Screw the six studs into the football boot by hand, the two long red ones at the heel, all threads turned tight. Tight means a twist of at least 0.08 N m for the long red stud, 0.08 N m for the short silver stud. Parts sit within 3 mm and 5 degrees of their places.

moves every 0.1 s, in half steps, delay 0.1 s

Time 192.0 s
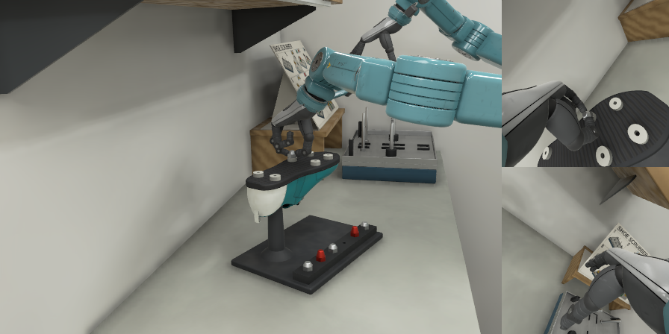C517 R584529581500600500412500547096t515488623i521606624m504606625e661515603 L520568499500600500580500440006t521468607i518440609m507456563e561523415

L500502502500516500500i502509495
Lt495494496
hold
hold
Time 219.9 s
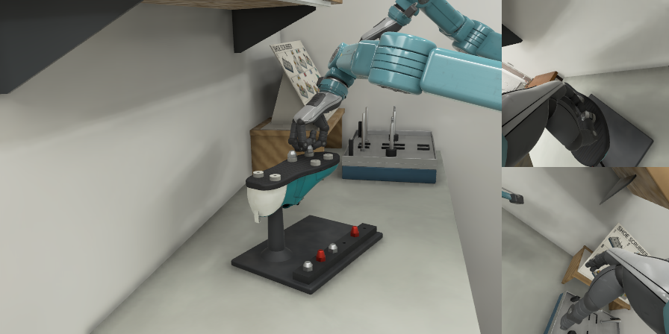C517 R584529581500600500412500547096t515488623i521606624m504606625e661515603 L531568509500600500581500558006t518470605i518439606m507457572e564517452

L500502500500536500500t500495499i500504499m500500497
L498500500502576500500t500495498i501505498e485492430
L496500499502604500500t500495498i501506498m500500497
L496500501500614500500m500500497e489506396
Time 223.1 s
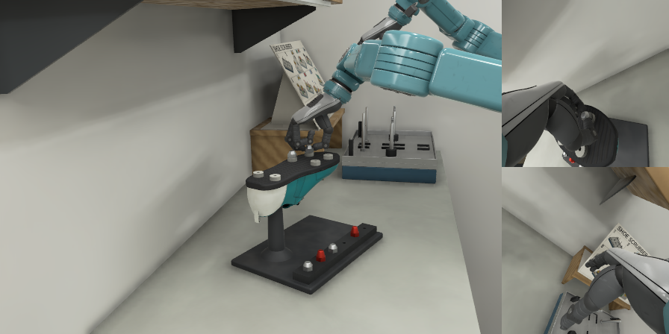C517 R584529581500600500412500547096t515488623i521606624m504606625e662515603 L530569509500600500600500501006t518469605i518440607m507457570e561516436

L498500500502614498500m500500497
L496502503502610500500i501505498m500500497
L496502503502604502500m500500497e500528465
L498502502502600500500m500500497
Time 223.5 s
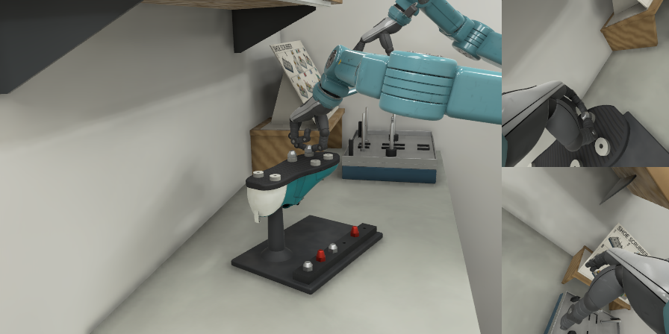C517 R584529581500600500412500547096t515488623i521606624m504606625e662515603 L530568509501600499570499429005t518468606i518439608m507457567e560523420

L496502503500598500500t500498499i500503499m500500499
L496502503502598500500t500501500i500501500m500500502
L498502502i500499500
L498502500502484500500t499502500i500498500
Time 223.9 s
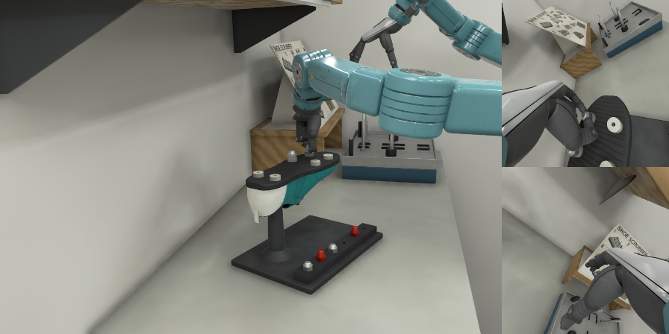C517 R584529581500600500412500547096t515488623i521606624m504606625e661515603 L530568510500600499507499400005t519468606i518439608m507457565e559529421

L500502498500426500500t499503500i500497500
L500500498500404500500t499503501i500497500e510458476
L502500500500402500500t499504500i499495500m500500503
L502498500502398500500m500500505e501476518
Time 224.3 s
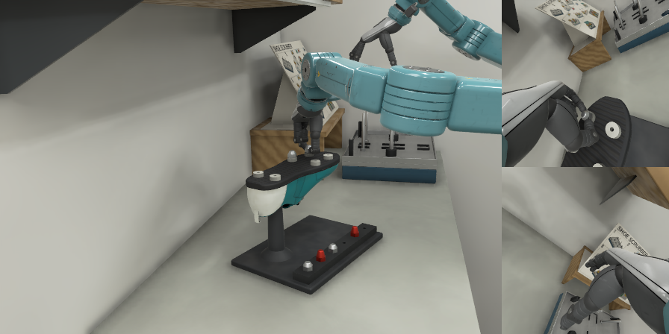C517 R584529581500600500412500547096t515488623i521606624m504606625e661515603 L530569509500600499540499408010t518472607i518436608m507457567e560525418

L502498500502394500500m500500506
L500500500502390500500
L500500500500384500500t500498500i500502500m499500503
L502500500500382500500t501495500i501505500e504482599
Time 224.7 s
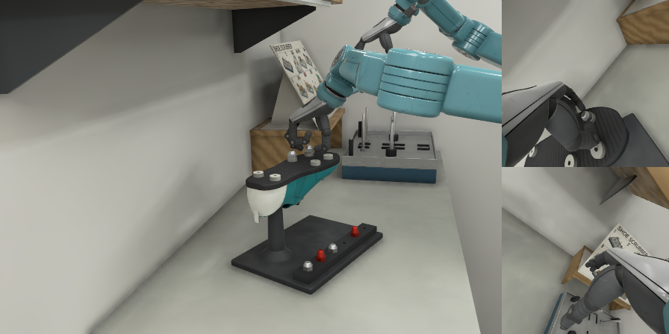C517 R584529581500600500412500547096t515488623i521606624m504606625e661515603 L530569509500600500591500459015t517474606i517433608m507457573e560521425

L502498500500384500500
L504500499498396500500i501505500e515494601
L504500501498416498500t500501499i500501499e519488582
L502502500500474500500t500500499i500502499m500500499e511478526
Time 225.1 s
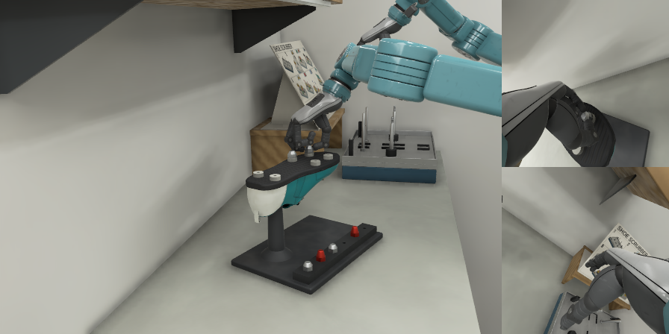C517 R584529581500600500412500547096t515488623i521606624m504606625e661515603 L531568509500600500593500537008t518471607i518437608m506457574e561518445

L500500500500538500500t500498498i500503498m501500497
L498500498500584498500t500495498i500505498
L498500500500606498500t500495499i501505498m500500497
L498500500500616500500t500495499i501505498m500500497
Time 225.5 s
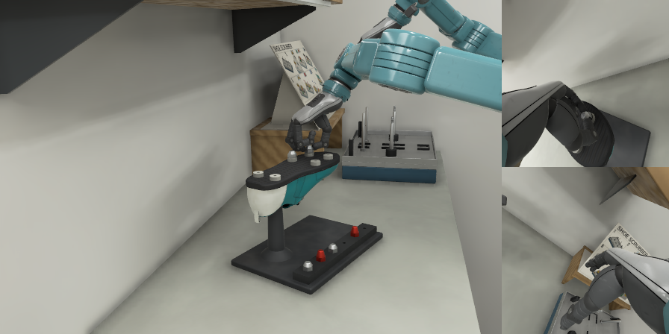C517 R584529581500600500412500547096t515488623i521606624m504606625e661515603 L531569509500600500597500525007t518470605i518439607m507457572e562516442

L496500501500618500500m500500497
L496502501502614500500i501506498m500500497
L496502503502610500500m500500497
L496502503502604500500m500500497e500530459
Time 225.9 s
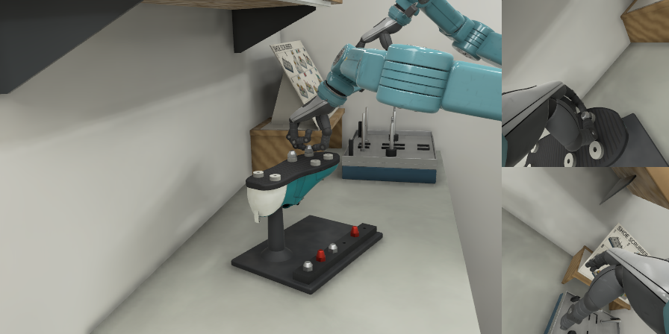C517 R584529581500600500412500547096t515488623i521606624m504606625e661515603 L530568509500600499584499446006t517469606i518439607m507457568e560521423

L496502503502600500500
L496502503502598500500t501497499i501503499
L498502502500598498500t500499500i500501500m500500501
L499502504502568498500t500501500i500499500
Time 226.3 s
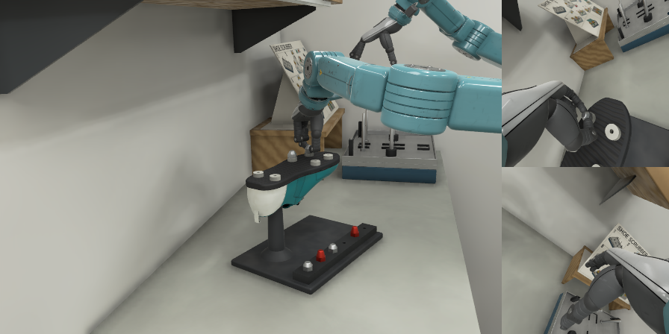C517 R584529581500600500412500547096t515488623i521606624m504606625e661515603 L530568509500600500527500404005t518469606i518439608m507457565e559527419

L498502502502498500500t499502500i499498500
L500502500500434500500t499503501i500497500m500500501e507472472
L502502498500406498500t499503501i500497500
L502500498500402498500t499505500i499495500m500500503
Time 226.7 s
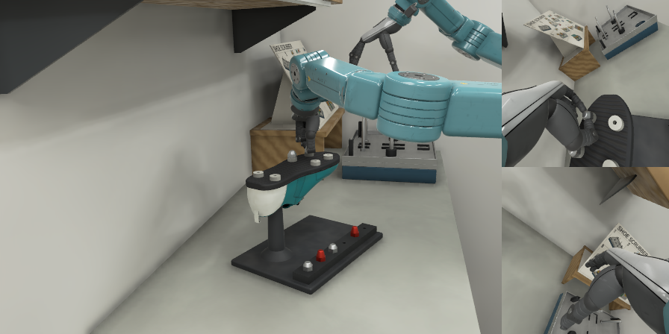C517 R584529581500600500412500547096t515488623i521606624m504606625e661515603 L530569510499600500520500402008t517470607i518437608m507457566e559528420

L502500498500400500500t500503499m500500505e502476512
L502500500500396500500m500500505
L500500500502390500500m500500504
L500498500500384502500t500499500i500501500m500499503
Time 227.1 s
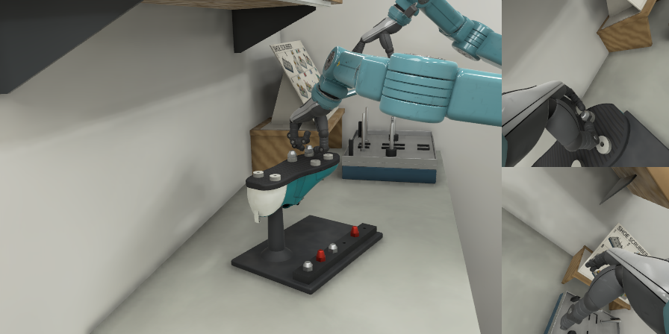C517 R584529581500600500412500547096t515488623i521606624m504606625e661515603 L530569509501600499579499439015t517475607i517433608m506457571e560522422

L502498500500382502500t501495500i501505500
L502498502500382500500e510486606
L504502501500394498500t500496500i500505500
L504502499498410500500t500501499i500501499e521480590
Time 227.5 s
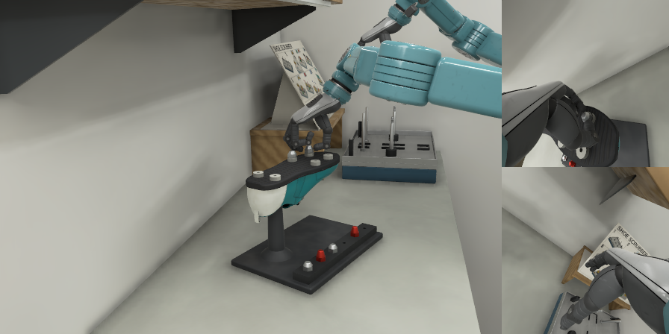C517 R584529581500600500412500547096t515488623i521606624m504606625e661515603 L530569509500600501599500517010t518471607i518436608m507456574e560519439

L502502500498440500500t500499499i501503499m500500499e521474557
Lt500497498i501505498m500500497
L502498500500494500500t500495498i501505498
Lt500495498i500505498m500500497
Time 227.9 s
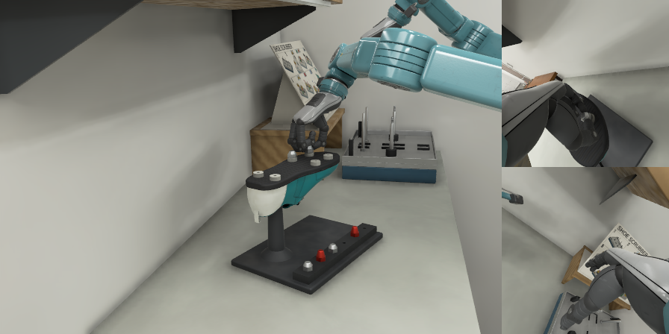C517 R584529581500600500412500547096t515488623i521606624m504606625e661515603 L531568509500600500581500558007t518470606i519439607m507456573e564515452

Lt500495499m500500497
L500502500500510498500i501505498m500500497
L500502498500540500500i501506498m500500497
L498502498500572500500m500500497
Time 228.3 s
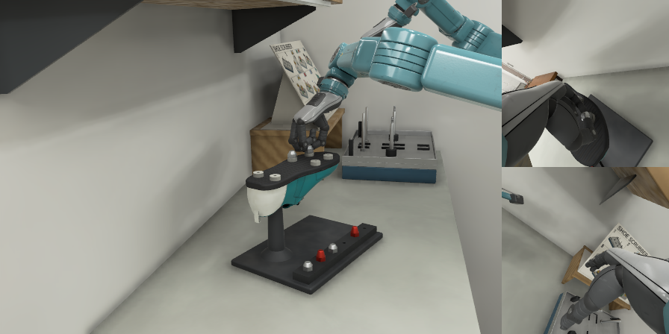C517 R584529581500600500412500547096t515488623i521606624m504606625e661515603 L531568509500600500583500557005t518468606i518439607m507456569e564515452

L498504498500598500500
L496504499500610500500m500500497e487506401
L496504501500616500500
L496504501500618500500
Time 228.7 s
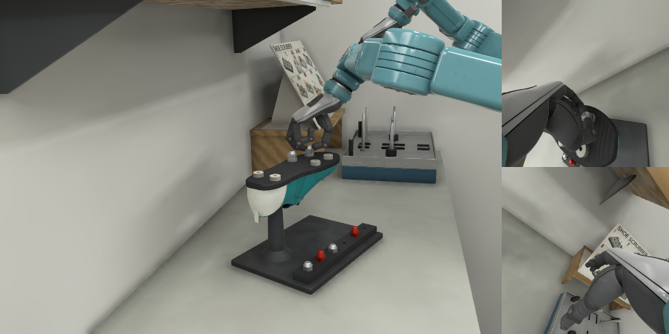C517 R584529581500600500412500547096t515488623i521606624m504606625e661515603 L531568509500600500600500498005t518468606i518439608m507456566e561515435

L496504501500612500500m500499498e498528425
L496504501500606500500
L496504503502600500500
L496504503502598500500
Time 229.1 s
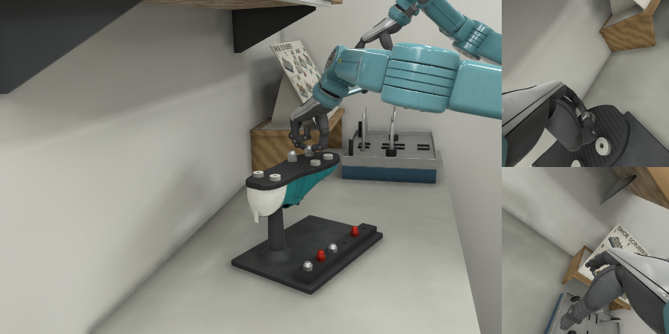C517 R584529581500600500412500547096t515488623i521606624m504606625e662515603 L530568509500600499569499427006t518468606i518439608m507455563e560520420

L496502503502598500500t500498499i501503499
L497502505500602500500t500499500i500501500e487562541
L498502502502582500500t500501500i500499500
L498504500502510500500t499502500i499498500
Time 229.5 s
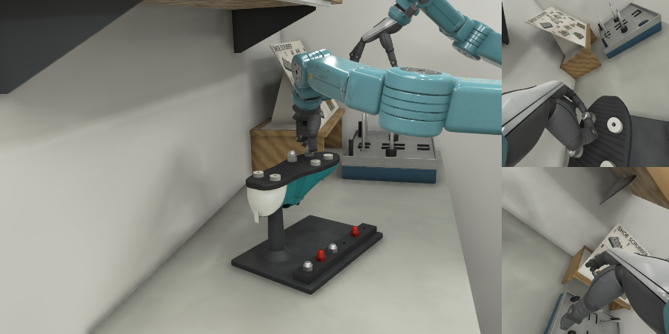C517 R584529581500600500412500547096t515488623i521606624m504606625e661515603 L530568510500600499506499400006t519468607i518440608m507455563e559529422

L498504498500438502500t499503500i499497500
L500500498500406502500t499503500i499497500
L502500498502402500500t499505500i499494500m500501504
L502500500502400500500t499503500m500501506e502482500
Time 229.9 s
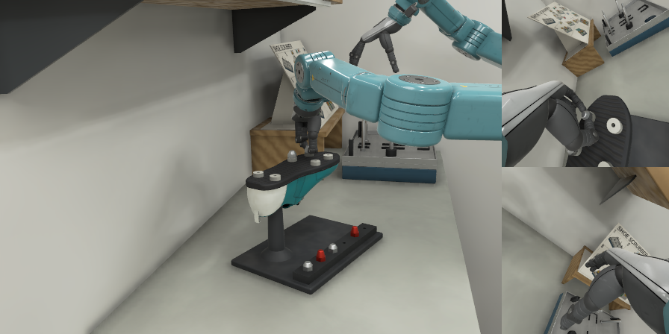C517 R584529581500600500412500547096t515488623i521606624m504606625e661515603 L530569509500600499528499404010t518471607i518437608m507455563e559530419

L502500498500394500500m500500506
L500498500500388500500m500500506
L500498500502384500500m500500505
L502498500500382500500t501495500i501505500m500501505
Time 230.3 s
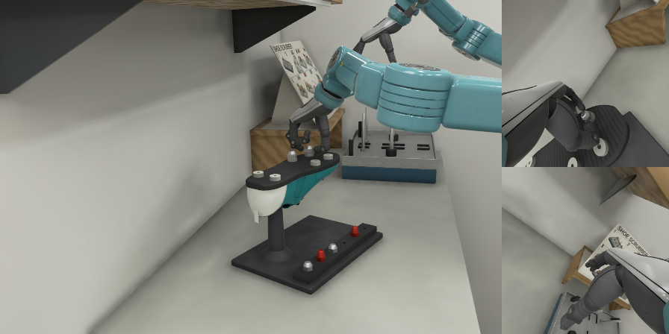C517 R584529581500600500412500547096t515488623i521606624m504606625e661515603 L530569509500600499586499449015t517474607i517432608m507456570e559526424

L502500500500382500500
L504502501498388500500i501505500e513484603
L504502501498402500500t500502500i500500499e524460595
L502500500498440500500t500500499i500501499m500500499e525448556
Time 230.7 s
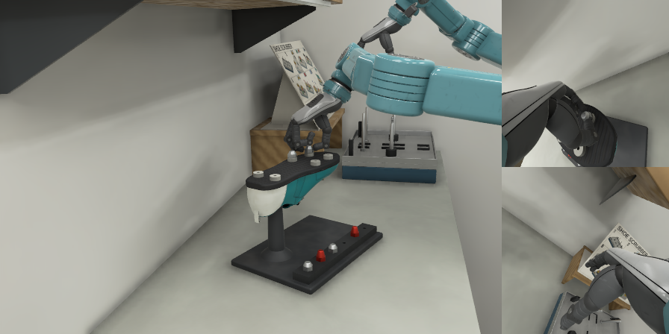C517 R584529581500600500412500547096t515488623i521606624m504606625e661515603 L531569509500600501596499528008t518470607i518436608m507457574e560523443

L500498500500504500500t500497498i501504498m500500497
L498500498500562500500t500495498i501506498e491484443
L498502498500598500500t500498501i500500501m500500501
L498500500500612500500t500500501
